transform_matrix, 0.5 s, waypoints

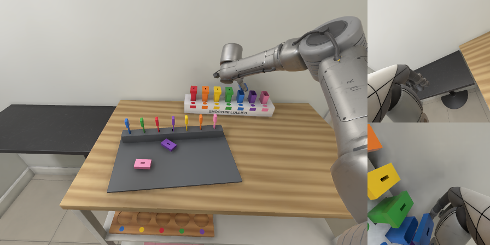R 789 -548 943, -21 -52 -83, 92 -38 0, 34, tips 13 16 134, 16 83 135, 7 49 67, -11 47 60. L 561 353 1128, 0 0 -100, -100 0 0, 104, tips 9 10 133, 25 -112 135, 7 -113 135, -11 -113 131. Base. Head -18 39. Camera 137 -27 1349, 73 -24 -63, -31 -95 0
right matrix: 0.317 0.924 -0.214 0.789 0.766 -0.383 -0.517 -0.548 -0.559 0.000 -0.829 0.943; gripper: 0.034; thumb: 0.013 0.016 0.134; index: 0.016 0.083 0.135; middle: 0.007 0.049 0.067; ring: -0.011 0.047 0.060
left matrix: 0.000 -1.000 -0.002 0.561 -1.000 0.000 0.000 0.353 0.000 0.002 -1.000 1.128; gripper: 0.104; thumb: 0.009 0.010 0.133; index: 0.025 -0.112 0.135; middle: 0.007 -0.113 0.135; ring: -0.011 -0.113 0.131
base: 0.000 0.000 0.000
head: -0.319 0.683

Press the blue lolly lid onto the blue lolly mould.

right matrix: 0.315 0.924 -0.215 0.791 0.766 -0.381 -0.518 -0.547 -0.561 -0.002 -0.828 0.925; gripper: 0.018; thumb: 0.016 0.051 0.125; index: 0.020 0.048 0.125; middle: 0.007 0.048 0.069; ring: -0.011 0.046 0.061
left matrix: 0.000 -1.000 -0.001 0.561 -1.000 0.000 0.001 0.353 -0.001 0.001 -1.000 1.127
head: -0.316 0.684
